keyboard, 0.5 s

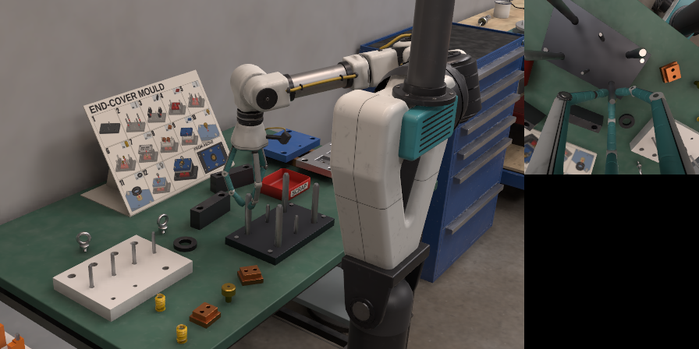R -12 781 1530, 0 100 0, -61 0 -79, 14, tips 0 -13 199, 13 8 199, -11 6 200. Base. Camera 1735, 1 42 91, 100 -3 0

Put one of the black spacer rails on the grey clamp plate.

> a1 z19 thumb 0 -10 0 index 7 3 1 middle -10 5 0
